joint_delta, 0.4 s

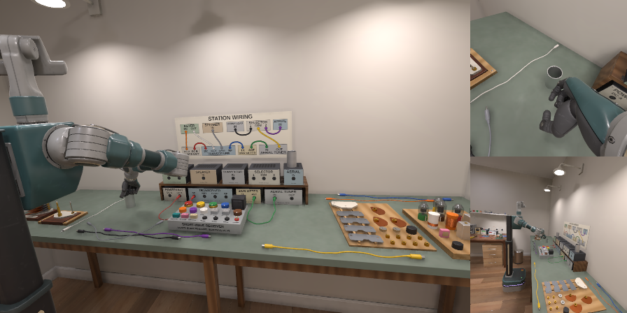R joints 66 20 -86 92 56 -54 67, 510 145 100, -31 33 -89, 93 32 -20, 12, tips 17 27 106, 17 66 108, 7 43 74, -10 40 66, -22 39 60. Torso joints 772. Base. Camera -454 -697 529, 95 21 -21, 21 -98 -6

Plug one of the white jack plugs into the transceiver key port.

R511429488435676563169500t500500500m500501500r500500500l500500500 B500500500
